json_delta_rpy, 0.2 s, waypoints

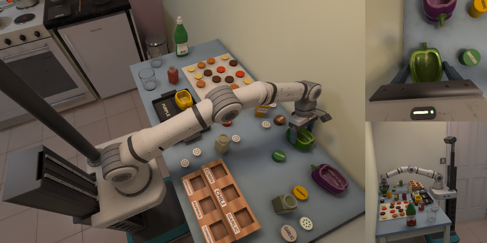R 807 -122 52, 4 -41 -91, -99 -12 0, 86. Base. Camera 215 -316 787, 15 54 -83, 93 -37 -7

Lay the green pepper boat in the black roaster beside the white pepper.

{"arm": {"position": {"x": 0.4, "y": -0.1, "z": -0.8}, "rotation": {"roll": 0.1, "pitch": 0.1, "yaw": 0.0}, "grip": 0.72}}
